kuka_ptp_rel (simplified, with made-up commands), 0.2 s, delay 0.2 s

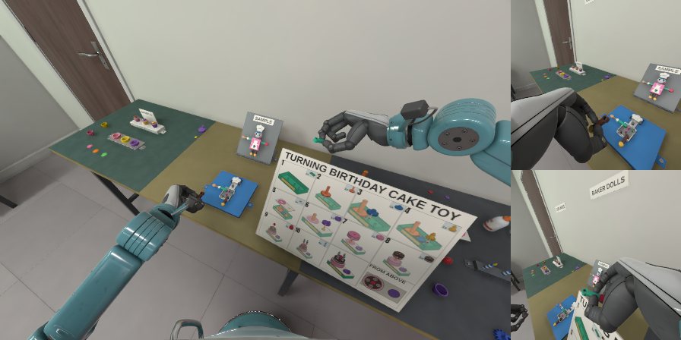R joints 60 66 -50 123 77 -44 68, 476 -152 323, -3 77 -64, 100 3 0, 0, tips 18 35 106, 19 56 108, 7 43 69. L joints 4 27 -27 133 -8 -74 94, 448 168 131, 43 -48 -76, -75 -66 -1, 0, tips 18 -35 106, 19 -56 108, 7 -44 69. Torso joints 330. Base. Head 0 48. Camera 139 0 604, 67 0 -74, 0 -100 0

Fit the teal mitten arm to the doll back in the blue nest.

R: PTP_REL {A1 0.02, A2 -0.02, A3 -0.01, A4 0.02, A5 -0.05, A6 -0.03, A7 0.06}
L: PTP_REL {A1 6.83, A2 -5.17, A3 -2.26, A4 -7.74, A5 -2.74, A6 -7.19, A7 -2.18}
L: GRIP(0.3)
